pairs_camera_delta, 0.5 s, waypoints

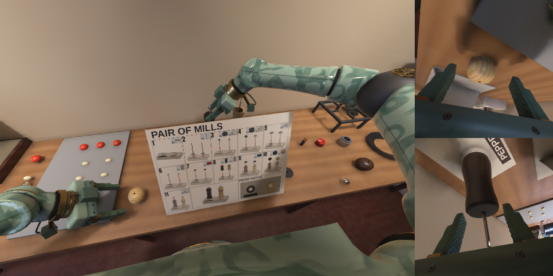R 13 -101 578, -59 44 67, -15 77 -63, 56. L -288 198 470, 51 25 82, -53 -66 53, 81. Base. Head -9 51. Camera 545, 0 -63 -77

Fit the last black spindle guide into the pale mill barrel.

R: position x=+12 y=-2 z=-5 rotation rx=+0.1 ry=+0.1 rz=+0.1 grip=+4 | L: position x=+0 y=+0 z=+0 | base forward=+0 left=+0 turn_left=+0.0 | head pan=+0.1 tilt=+0.0
